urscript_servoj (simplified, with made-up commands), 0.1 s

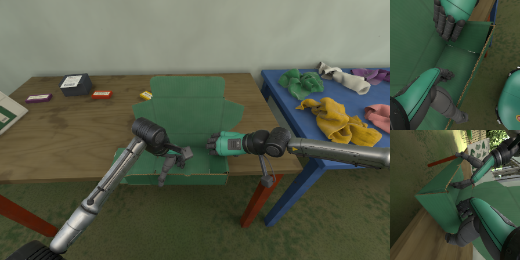R joints 74 56 -99 104 -111 16 134, 517 -115 833, 58 2 -81, 3 100 4, 54, tips 15 12 124, 22 79 126, 4 81 125, -12 83 122, -27 84 109. L joints 27 14 -33 101 24 -94 5, 438 62 817, -30 16 -94, -79 51 34, 96, tips 15 9 123, 21 -105 124, 4 -106 125, -13 -107 122, -28 -104 102. Torso joints 279. Base. Head -2 40. Camera 120 -3 1336, 71 -3 -71, -3 -100 0
right: servoj([1.2918, 0.9714, -1.7253, 1.8078, -1.9314, 0.2861, 2.3447])
right: rq_move(112)
right: set_thumb([0.015, 0.012, 0.124])
right: set_index([0.022, 0.079, 0.126])
right: set_middle([0.004, 0.081, 0.125])
right: set_ring([-0.012, 0.083, 0.122])
right: set_little([-0.027, 0.084, 0.109])
left: servoj([0.4638, 0.2429, -0.5709, 1.7678, 0.4224, -1.6406, 0.0851])
left: rq_move(0)
left: set_thumb([0.015, 0.009, 0.123])
left: set_index([0.021, -0.105, 0.124])
left: set_middle([0.004, -0.106, 0.125])
left: set_ring([-0.013, -0.107, 0.122])
left: set_little([-0.028, -0.104, 0.102])
set_torso([0.279])
set_base([0.000, 0.000, 0.0000])
set_head([-0.0348, 0.6968])

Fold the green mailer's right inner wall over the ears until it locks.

right: servoj([1.2722, 0.9472, -1.7335, 1.7699, -1.9607, 0.2614, 2.3518])
left: servoj([0.4747, 0.2327, -0.5775, 1.7138, 0.4342, -1.6583, 0.0762])
left: set_thumb([0.015, 0.007, 0.123])
left: set_middle([0.005, -0.111, 0.126])
set_base([0.000, 0.000, -0.0002])
